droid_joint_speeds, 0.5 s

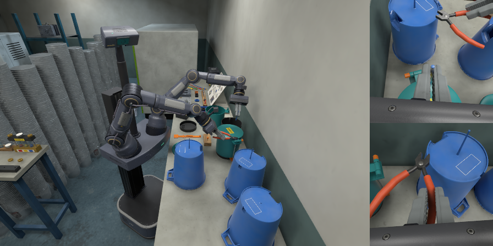R joints -29 38 6 86 119 -29 39, 612 65 316, 71 26 -66, 48 -86 18, 11. L joints 18 38 4 48 26 85 98, 623 276 359, 26 -70 -66, -91 -40 7, 3. Torso joints 588. Base. Camera 843 -719 908, -44 72 -54, 85 52 0

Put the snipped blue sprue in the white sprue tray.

[0.66, 0.24, 0.51, -0.28, 0.39, 0.09, -0.85, 1.00, 0.22, -0.20, -0.12, 0.10, 0.02, -0.01, 0.07, 1.00, 0.000, 0.000, 0.000, 0.000]
